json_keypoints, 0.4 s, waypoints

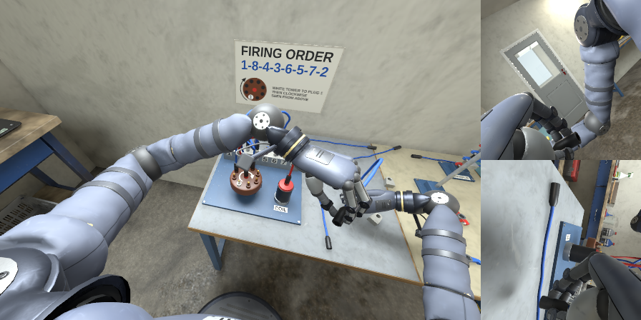R 554 -267 65, 68 43 -60, -56 82 -4, 10, tips 15 31 124, 24 55 126, 6 56 125, -10 43 56, -22 42 51. L 324 -125 320, -27 -50 -82, 35 74 -57, 11, tips 14 -32 124, 23 -57 125, 6 -59 125, -10 -43 56, -22 -42 51. Base. Camera 127 19 638, 65 16 -74, 24 -97 0
{"right": {"points": [472.9, -318.5, 137.1, 562.3, -279.1, 65.9, 545.6, -254.6, 64.5], "thumb": [14.8, 30.7, 124.5], "index": [24.1, 54.7, 125.8], "middle": [5.7, 56.2, 125.1], "ring": [-10.0, 43.2, 55.8], "little": [-21.6, 41.7, 51.3]}, "left": {"points": [356.8, -64.4, 418.5, 329.4, -112.9, 311.1, 318.6, -136.1, 328.8], "thumb": [14.2, -32.1, 124.5], "index": [22.7, -57.4, 125.5], "middle": [5.7, -59.1, 125.3], "ring": [-10.2, -43.1, 55.7], "little": [-22.1, -42.3, 50.8]}, "base": [0.0, 0.0, 0.000]}

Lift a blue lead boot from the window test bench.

{"right": {"points": [525.2, -320.0, 169.1, 605.4, -274.2, 91.8, 592.6, -259.0, 90.2], "thumb": [16.7, 49.7, 118.0], "index": [21.4, 43.9, 121.7], "middle": [5.4, 48.0, 121.2], "ring": [-10.1, 43.6, 55.5], "little": [-21.2, 41.6, 51.4]}, "left": {"points": [306.9, -91.3, 305.9, 333.5, -129.8, 194.9, 325.1, -146.9, 200.6], "thumb": [19.0, -53.8, 116.6], "index": [21.0, -42.6, 119.5], "middle": [5.9, -54.0, 122.9], "ring": [-10.6, -42.6, 55.5], "little": [-21.6, -42.3, 50.7]}}
